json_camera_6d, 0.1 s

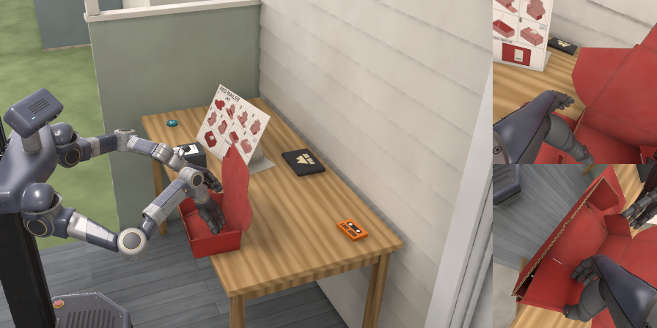R -116 244 1951, 43 90 -2, -2 3 100, 50, tips 11 9 124, 21 73 125, 4 75 125, -12 73 121, -28 74 109. L -144 108 2136, 47 86 -18, -65 21 -73, 96, tips 15 13 123, 21 -106 124, 4 -106 125, -13 -107 122, -28 -104 103. Base. Camera 2085, 0 -85 -52
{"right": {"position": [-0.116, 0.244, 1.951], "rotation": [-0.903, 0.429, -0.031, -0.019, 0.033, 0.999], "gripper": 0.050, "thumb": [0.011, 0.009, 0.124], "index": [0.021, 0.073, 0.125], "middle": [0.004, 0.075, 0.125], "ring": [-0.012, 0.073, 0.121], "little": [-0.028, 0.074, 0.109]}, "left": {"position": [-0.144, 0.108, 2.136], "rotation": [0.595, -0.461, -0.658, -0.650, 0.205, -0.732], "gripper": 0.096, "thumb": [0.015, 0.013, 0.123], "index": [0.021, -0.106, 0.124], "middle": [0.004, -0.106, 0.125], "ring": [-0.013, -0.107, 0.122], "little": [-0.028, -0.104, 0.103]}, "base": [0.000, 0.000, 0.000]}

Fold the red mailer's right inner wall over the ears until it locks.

{"right": {"position": [-0.115, 0.236, 1.946], "rotation": [-0.905, 0.424, -0.032, -0.029, 0.015, 0.999], "gripper": 0.028, "thumb": [0.015, 0.029, 0.122], "index": [0.021, 0.070, 0.124], "middle": [0.004, 0.074, 0.124], "ring": [-0.012, 0.072, 0.121], "little": [-0.028, 0.074, 0.109]}, "left": {"position": [-0.143, 0.108, 2.137], "rotation": [0.596, -0.460, -0.658, -0.650, 0.205, -0.732], "gripper": 0.096, "thumb": [0.015, 0.013, 0.123], "index": [0.021, -0.105, 0.125], "middle": [0.004, -0.107, 0.125], "ring": [-0.013, -0.107, 0.122], "little": [-0.028, -0.105, 0.102]}, "base": [0.000, 0.000, 0.000]}
